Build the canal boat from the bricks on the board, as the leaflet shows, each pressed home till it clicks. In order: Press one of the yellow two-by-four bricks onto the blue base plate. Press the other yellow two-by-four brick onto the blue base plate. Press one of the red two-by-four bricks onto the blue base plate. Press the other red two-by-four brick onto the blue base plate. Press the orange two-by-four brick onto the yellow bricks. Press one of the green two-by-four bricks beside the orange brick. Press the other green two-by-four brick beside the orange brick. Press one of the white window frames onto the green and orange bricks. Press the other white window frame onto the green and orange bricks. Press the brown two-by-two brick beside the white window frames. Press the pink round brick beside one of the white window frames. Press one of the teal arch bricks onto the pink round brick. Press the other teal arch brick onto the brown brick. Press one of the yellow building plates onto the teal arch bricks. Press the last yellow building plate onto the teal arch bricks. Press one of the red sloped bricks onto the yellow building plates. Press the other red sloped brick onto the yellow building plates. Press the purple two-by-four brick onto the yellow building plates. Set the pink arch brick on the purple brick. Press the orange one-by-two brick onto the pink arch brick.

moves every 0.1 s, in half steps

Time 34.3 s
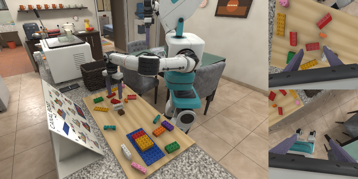C532 R525569537500600500508500600128e553518604 L466633448501600499585499447077e514557392

hold
hold
L500520500
L500538500
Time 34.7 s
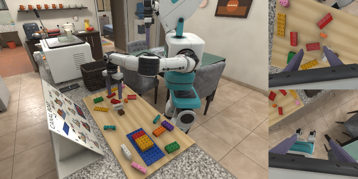C532 R525569537500600500508500600128e553518604 L465633448500600500584500446077e514558392

L500546500
L500542500e496512501
L500532500e498506501
L500520500
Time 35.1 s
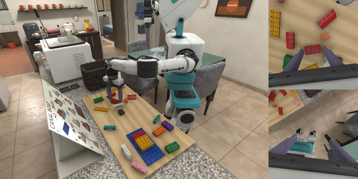C532 R525569537500600500508500600128e553518604 L465643448500600500584500447077e513560392

L500510500
hold
hold
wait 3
L500498500
